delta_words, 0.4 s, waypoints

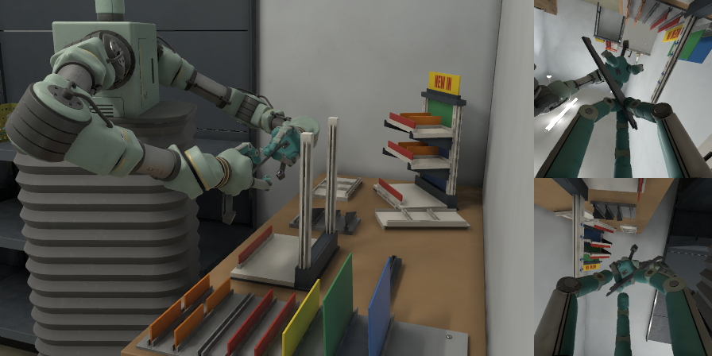R -24 292 1157, 45 22 87, -78 -38 50, 35, tips 0 -26 147, 23 13 147, -22 13 146. L 15 263 1234, -36 1 -93, 66 71 -25, 0, tips 0 9 146, 5 -4 146, -5 -4 146. Base. Camera 1260, 0 25 97, 100 0 0

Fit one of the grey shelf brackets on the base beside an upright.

R left 23 down 8 away 20 tipaway 20 ccw 5 tipleft 15 open 1t500500500i500500500m500500500 L right 0 open 25t500477485i475516477m527517477 B500500500
